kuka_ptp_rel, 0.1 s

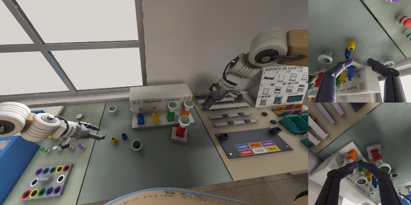R joints 122 49 -121 107 -64 16 4, 416 -307 220, 13 18 -98, -81 59 0, 5, tips 0 -11 146, 0 10 147. L joints 84 60 -99 123 -49 -17 8, 391 233 122, 35 -36 -86, 73 69 0, 36, tips 0 27 146, 0 -26 146. Torso joints 559. Base. Head -7 45. Camera 98 -10 610, 69 -8 -71, -12 -99 0

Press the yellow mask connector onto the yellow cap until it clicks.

R: GRIP(4.2)
L: PTP_REL {A1 -2.11, A2 -2.22, A3 -0.38, A4 -1.09, A5 1.83, A6 -1.52, A7 -1.25}
L: GRIP(36.9)
